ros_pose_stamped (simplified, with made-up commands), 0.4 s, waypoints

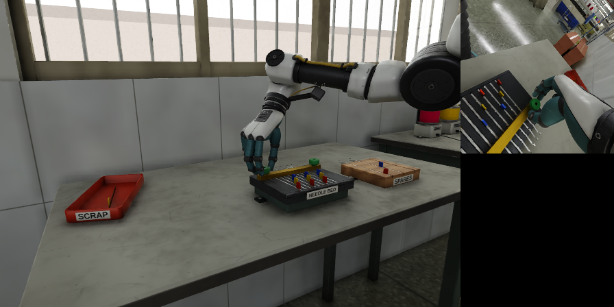R 494 -311 74, 0 -1 -100, 27 96 -1, 31, tips 15 24 124, 24 70 125, 7 70 125, -10 40 66, -22 39 59. Base. Camera 238 292 267, 49 -84 -23, -87 -49 -4
pose: {position: {x: 0.4936, y: -0.3109, z: 0.0742}, orientation: {x: 0.136, y: 0.991, z: -0.005, w: 0.002}}
gripper: {position: 0.0308}
thumb: {thumb_x: 0.0148, thumb_y: 0.0241, thumb_z: 0.1242}
index: {index_x: 0.0240, index_y: 0.0697, index_z: 0.1248}
middle: {middle_x: 0.0067, middle_y: 0.0700, middle_z: 0.1253}
ring: {ring_x: -0.0099, ring_y: 0.0403, ring_z: 0.0661}
little: {little_x: -0.0217, little_y: 0.0390, little_z: 0.0593}
base: {forward: 0.0000, left: 0.0000, turn_left: 0.000}

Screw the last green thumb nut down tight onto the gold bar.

pose: {position: {x: 0.4932, y: -0.3098, z: 0.0754}, orientation: {x: -0.032, y: 0.999, z: 0.000, w: -0.001}}
gripper: {position: 0.0170}
thumb: {thumb_x: 0.0149, thumb_y: 0.0310, thumb_z: 0.1243}
index: {index_x: 0.0242, index_y: 0.0632, index_z: 0.1250}
middle: {middle_x: 0.0067, middle_y: 0.0624, middle_z: 0.1253}
ring: {ring_x: -0.0099, ring_y: 0.0403, ring_z: 0.0663}
little: {little_x: -0.0215, little_y: 0.0390, little_z: 0.0594}
base: {forward: -0.0001, left: 0.0001, turn_left: 0.000}
